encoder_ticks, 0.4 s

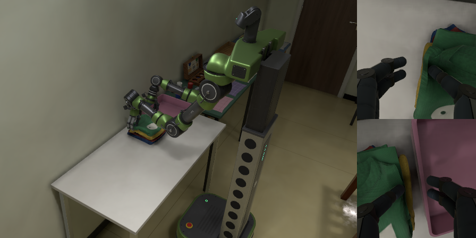R joints -11 28 75 28 -93 108, 631 -88 102, 1 -19 -98, -6 -98 19, 36, tips 0 -28 146, 12 24 147, -12 24 147. L joints -7 26 78 29 -95 106, 631 129 103, 2 19 -98, 8 -98 -18, 35, tips 0 28 146, 12 -24 146, -12 -24 146. Torso joints 649. Base. Camera -409 1514 1328, 39 -74 -55, -86 -51 8
1923,2364,2903,2366,988,3278,36,0,-28,146,12,24,147,-12,24,147,1970,2348,2930,2373,966,3249,35,0,28,146,12,-24,146,-12,-24,146,649,0,0,2048

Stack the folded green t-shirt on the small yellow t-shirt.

1927,2364,2903,2365,986,3274,20,0,-20,144,12,24,146,-12,25,147,1973,2350,2927,2370,964,3247,20,0,21,144,12,-25,146,-12,-25,146,649,0,0,2048
